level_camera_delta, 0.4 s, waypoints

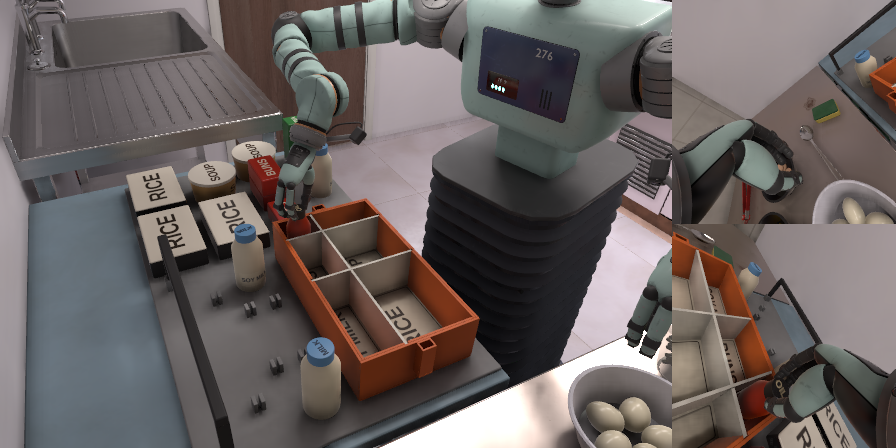R -66 520 759, 0 100 -1, -57 -1 -82, 20, tips 13 21 104, 19 54 105, 3 53 105. L 319 398 364, 0 100 0, 71 0 71, 19, tips 13 -23 105, 18 -55 105, 3 -56 105. Base. Camera 649, 0 59 81, 100 0 0

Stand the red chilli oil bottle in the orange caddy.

R501502500500500500486t501505499i499497499m501498500 L500500500500500500501t500500500i500500500m500500500 B500500501
